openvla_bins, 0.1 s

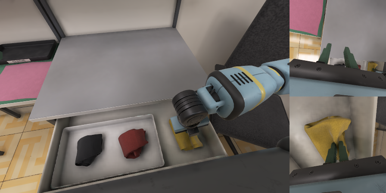R 178 132 479, 31 50 81, 94 -31 -16, 9. L -392 -100 296, 14 11 98, 97 -22 -11, 36. Base. Head -10 55. Camera 511, 0 -57 -82

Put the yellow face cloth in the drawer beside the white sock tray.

124 130 131 126 121 133 10 128 128 128 128 128 128 84 128 128 128 128 128
